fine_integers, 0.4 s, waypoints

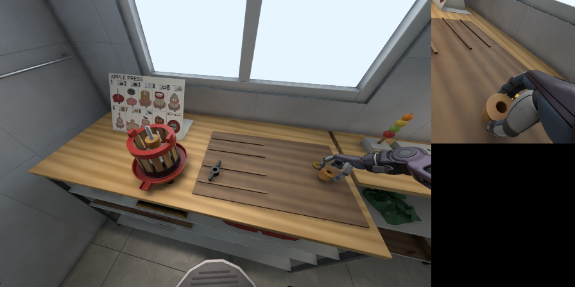R 432 -456 53, -10 36 -93, 97 25 0, 40, tips 13 12 105, 20 65 105, 4 65 105, -9 34 49, -18 33 44. Base. Camera 132 -7 527, 71 -3 -70, -4 -100 0
43197,-45559,5276,-17234,-22339,-3267,4037,1310,1166,10457,2007,6474,10527,425,6453,10518,-860,3406,4898,-1787,3300,4430,0,0,0

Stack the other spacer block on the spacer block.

44273,-39179,9924,-17150,-22472,-3332,2641,1400,3216,10071,1907,5576,10326,449,5328,10238,-844,3512,4725,-1777,3403,4354,-6,-27,0
